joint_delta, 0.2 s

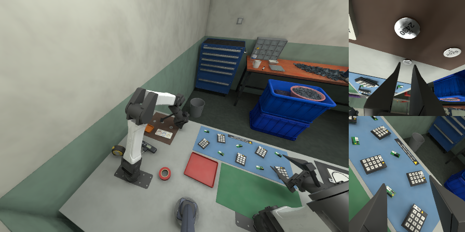R joints -57 -10 142 46 28 55, 295 -358 121, 75 46 -47, 66 -53 53, 75. L joints 14 27 95 46 62 -67, 450 157 15, 6 -50 -86, 99 10 1, 22. Camera -82 26 647, 68 23 -69, 32 -95 0

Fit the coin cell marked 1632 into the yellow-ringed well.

L500501500500500499497
